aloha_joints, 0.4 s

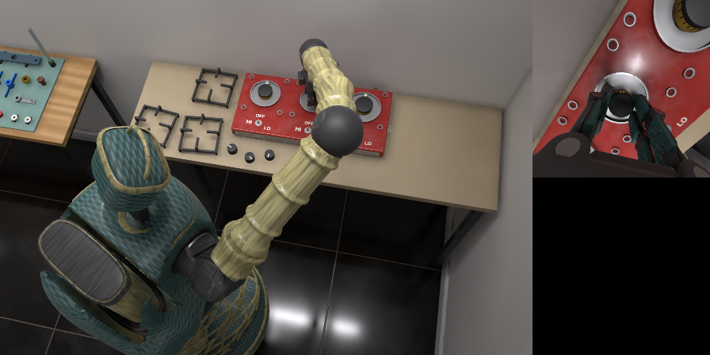R joints 136 13 36 100 -42 -55 91, 739 -35 912, 0 0 -100, -68 -74 0, 37. Torso joints 507. Base. Camera -60 -636 2482, 27 31 -91, 63 -77 -8
[2.366, 0.235, 0.635, 1.744, -0.742, -0.955, 1.585, 0.33, 0.507, 0.000, 0.000, 0.000]

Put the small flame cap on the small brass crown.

[2.364, 0.234, 0.634, 1.744, -0.743, -0.952, 1.585, 0.44, 0.507, 0.000, 0.000, 0.000]
